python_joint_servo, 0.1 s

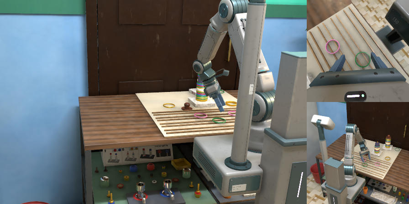R joints -23 24 -13 122 -22 56 -35, 416 -14 87, -23 -44 -87, -88 48 -1, 80. Torso joints 444. Base. Camera -997 682 599, 92 -23 -31, -23 -97 3
arm.servo_j([-0.393, 0.421, -0.223, 2.126, -0.383, 0.974, -0.618])
arm.gripper.move(0.080)
torso.move(0.444)
base.move(0.000, 0.000, 0.000)

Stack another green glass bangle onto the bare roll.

arm.servo_j([-0.416, 0.433, -0.213, 2.160, -0.374, 0.942, -0.571])
